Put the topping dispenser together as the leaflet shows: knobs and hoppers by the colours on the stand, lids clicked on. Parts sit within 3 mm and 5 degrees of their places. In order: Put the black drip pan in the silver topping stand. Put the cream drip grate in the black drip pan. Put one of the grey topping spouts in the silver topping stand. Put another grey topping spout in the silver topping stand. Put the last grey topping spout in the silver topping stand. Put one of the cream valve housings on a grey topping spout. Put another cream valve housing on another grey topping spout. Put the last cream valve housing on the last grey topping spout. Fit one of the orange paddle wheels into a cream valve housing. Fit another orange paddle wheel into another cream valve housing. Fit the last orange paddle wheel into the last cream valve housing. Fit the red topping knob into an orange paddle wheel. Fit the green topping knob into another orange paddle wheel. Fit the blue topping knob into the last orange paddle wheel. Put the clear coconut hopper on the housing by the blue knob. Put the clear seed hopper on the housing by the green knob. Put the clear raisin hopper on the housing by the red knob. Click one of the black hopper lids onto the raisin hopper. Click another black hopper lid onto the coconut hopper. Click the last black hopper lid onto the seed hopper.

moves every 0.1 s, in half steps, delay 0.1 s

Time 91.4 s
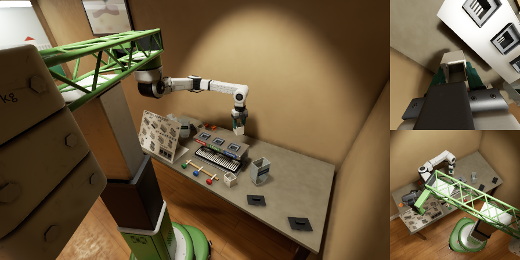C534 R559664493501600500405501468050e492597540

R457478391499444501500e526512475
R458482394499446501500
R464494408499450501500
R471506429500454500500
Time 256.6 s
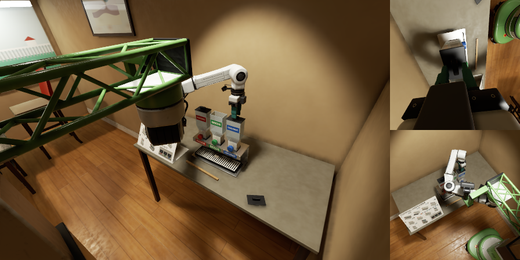C534 R549619465500600500437500423034e468577463

R510436467500554500500e518474502
R519492437500562500500e520484501
R525540411500564500500
R527564400500564500500e529496500
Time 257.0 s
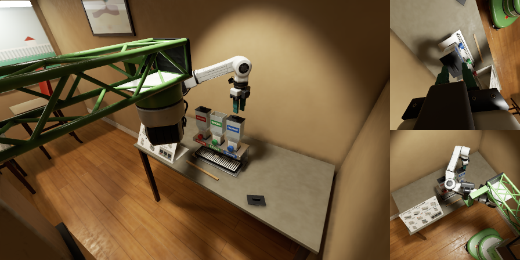C534 R551614456500600501413500450034e471573463

R529568400500562500500e537500498
R527566400500562500500e550520495
R530568398498562500500e555542494
R530566398498562500500e562538490
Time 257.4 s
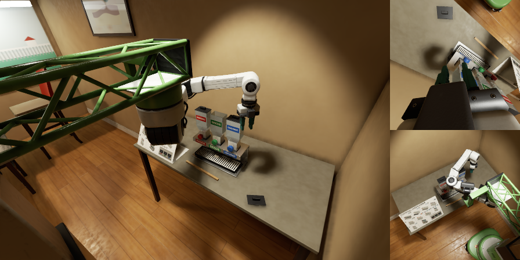C534 R557628435500600501400500495034e479576463

R527570400500562500500
R527570402500562500500
R526574405500564500500
R526580414500564500500
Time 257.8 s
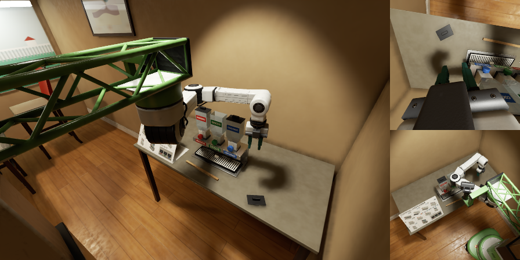C534 R564645412500600501411500545034e497587459

R522590425500566500500e560540473
R516600440498566500500e545544474
R512608458498566500500e533548475
R509616471500566500500e522552476
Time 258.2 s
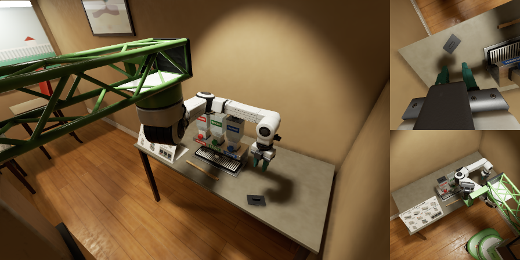C534 R568666399500600500442500582034e507596453

R504620484500566500500e516550477
R501622494500564500500e509546479
R500618500500560500500e509542479
R500606500500554498500e509540479
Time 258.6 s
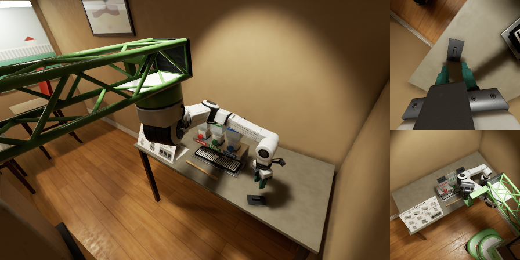C534 R568692396499600501485499599034e510606448

R500588500500544498500e506534481
R500562500500532500500e506524485
R500536500500520500500e504514491
R500514500e500506498
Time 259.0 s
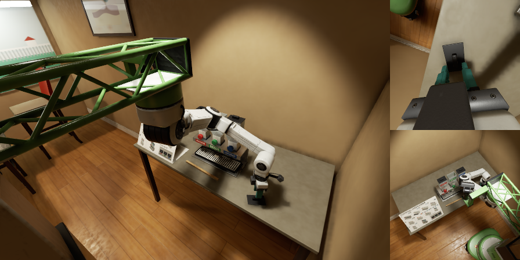C534 R568706396500600501510499599034e512612445

hold
hold
hold
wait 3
R500526500498500500500
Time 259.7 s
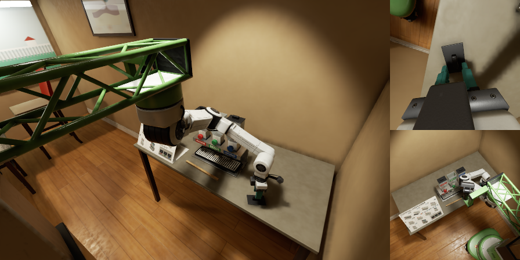C534 R568707397500600501511499599034e512612445

R498552500
R498556500
R500542500
R500524500
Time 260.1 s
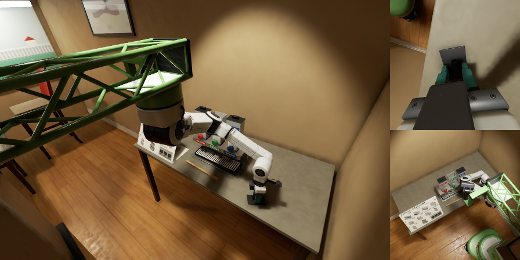C534 R568717397500600500511500599034e511618441

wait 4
R500500500500500500466
hold
hold
R500498500
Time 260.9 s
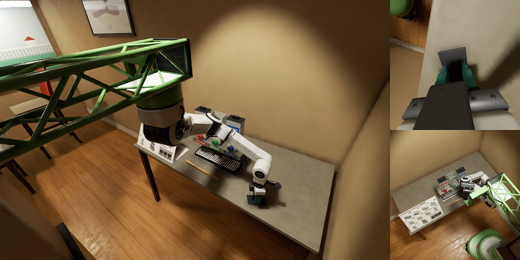C534 R568718397500600500511500599034e511618441

hold
hold
hold
hold
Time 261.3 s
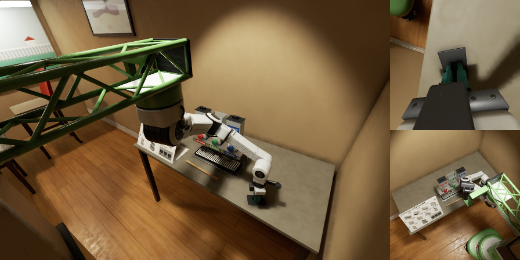C534 R568718397500600500511500599013e511618441

R495484503500496500500
R486456509500490500500
R470428524500478500500
R448412537500462502500
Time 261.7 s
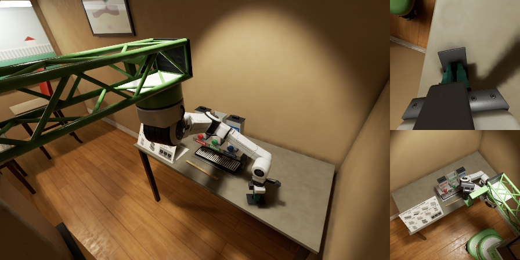C534 R566712398501600500506500600013e507614446

R435404549500450502500e421446556
R429402551500446502500
R429402551500446502500
R429404551500448500500
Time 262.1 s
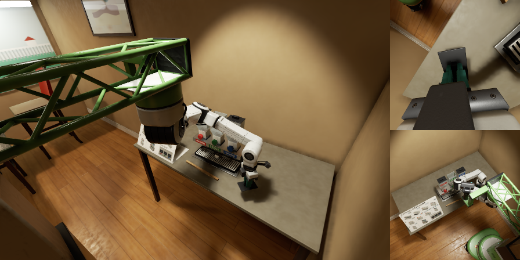C534 R553692408500600500471500596013e488603457

R429404551500448500500
R431402552500446502500
R431402550500446502500
R431404550500446502500
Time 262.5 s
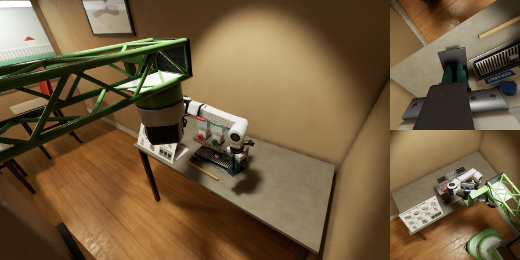C534 R538671419501600500436501577013e466592461

R429404551500446502500
R429404551500448502500e391478483
R431404552500448500500e389500472
R431404552500446500500e399510466
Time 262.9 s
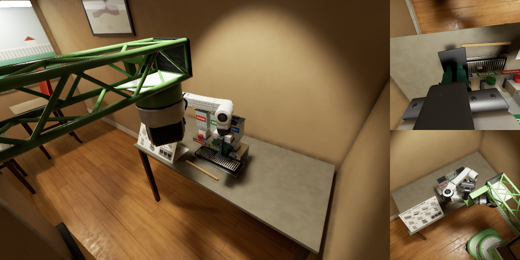C534 R525653428500600500414500551013e449586460

R432402552500446502500e415500468
R434404554500444502500e429498469
R446408565500442502500e448498476
R463414580500436500500e476498486
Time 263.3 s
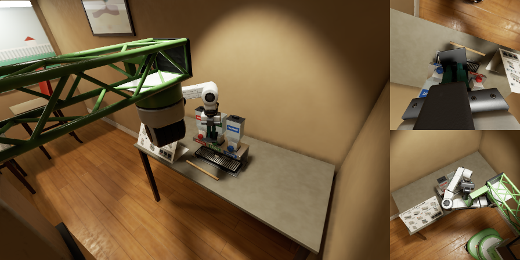C534 R509630441500600500400500508013e427586451

R493428593500432500500e509494504
R525448604500432500500e542494522
R553468609500436500500e568498532
R572486607500440500500e584494536
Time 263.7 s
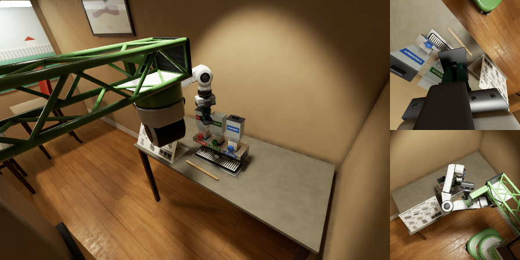C534 R509617461500600500408500461013e433585454

R575502600500446500500e581484533
R572514589502450500500
R554524566502458500500
R533532536502468499500e529506507
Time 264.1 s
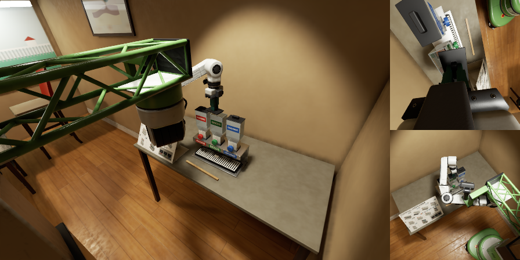C534 R521617479500600499427499432013e445583459

R515532514502482499500e506502501
R505518503
R502506500500498500500
hold
